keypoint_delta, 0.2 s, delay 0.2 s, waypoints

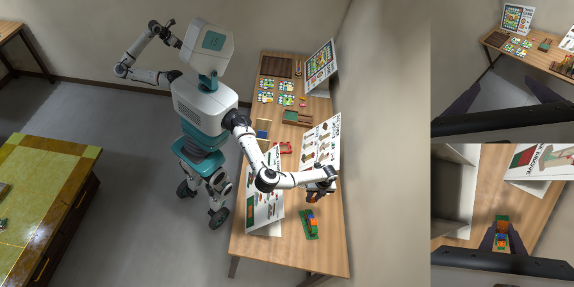R 504 1242 587, 1 100 0, 100 -1 -3, 31. L -172 940 1457, 60 73 33, 50 -2 -87, 128. Base. Camera 1391, 0 80 61, 100 0 0

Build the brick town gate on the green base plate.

R505546444529500498468501502 L500500500 B500500500
